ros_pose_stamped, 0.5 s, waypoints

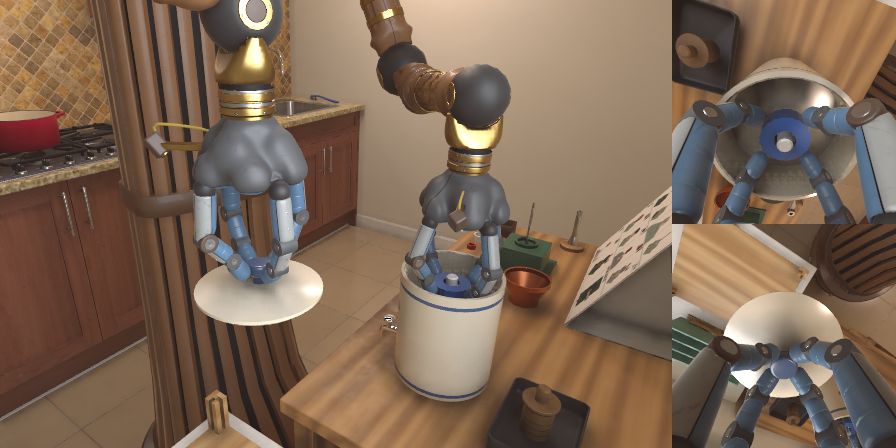R 502 -205 276, 0 0 -100, 0 100 0, 24, tips 0 -20 178, 21 1 178, 0 23 179, -23 2 179. L 581 97 180, -1 0 -100, -23 -97 0, 63, tips 0 41 178, 42 0 179, 0 -41 179, -42 0 179. Base. Camera 951 -454 545, -71 59 -39, 64 77 1
right_pose: {position: {x: 0.5020, y: -0.2047, z: 0.2759}, orientation: {x: 0.000, y: -1.000, z: -0.001, w: 0.001}}
right_gripper: {position: 0.0239}
right_thumb: {thumb_x: 0.0000, thumb_y: -0.0203, thumb_z: 0.1776}
right_index: {index_x: 0.0208, index_y: 0.0015, index_z: 0.1785}
right_middle: {middle_x: 0.0000, middle_y: 0.0232, middle_z: 0.1786}
right_ring: {ring_x: -0.0232, ring_y: 0.0018, ring_z: 0.1786}
left_pose: {position: {x: 0.5814, y: 0.0974, z: 0.1796}, orientation: {x: 0.993, y: -0.118, z: -0.003, w: 0.002}}
left_gripper: {position: 0.0632}
left_thumb: {thumb_x: 0.0000, thumb_y: 0.0413, thumb_z: 0.1783}
left_index: {index_x: 0.0418, index_y: 0.0000, index_z: 0.1791}
left_middle: {middle_x: 0.0001, middle_y: -0.0415, middle_z: 0.1787}
left_ring: {ring_x: -0.0420, ring_y: 0.0001, ring_z: 0.1790}
base: {forward: 0.0000, left: 0.0000, turn_left: 0.000}

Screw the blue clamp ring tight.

right_pose: {position: {x: 0.5020, y: -0.2051, z: 0.2772}, orientation: {x: -0.001, y: -1.000, z: 0.000, w: 0.002}}
right_gripper: {position: 0.0094}
right_thumb: {thumb_x: 0.0040, thumb_y: 0.0007, thumb_z: 0.1646}
right_index: {index_x: -0.0032, index_y: 0.0026, index_z: 0.1645}
right_middle: {middle_x: -0.0049, middle_y: -0.0118, middle_z: 0.1546}
right_ring: {ring_x: 0.0088, ring_y: 0.0029, ring_z: 0.1576}
left_pose: {position: {x: 0.5801, y: 0.0970, z: 0.1784}, orientation: {x: 0.968, y: 0.251, z: -0.002, w: -0.003}}
left_gripper: {position: 0.0536}
left_thumb: {thumb_x: 0.0000, thumb_y: 0.0396, thumb_z: 0.1785}
left_index: {index_x: 0.0376, index_y: 0.0001, index_z: 0.1794}
left_middle: {middle_x: 0.0001, middle_y: -0.0336, middle_z: 0.1788}
left_ring: {ring_x: -0.0331, ring_y: 0.0002, ring_z: 0.1791}
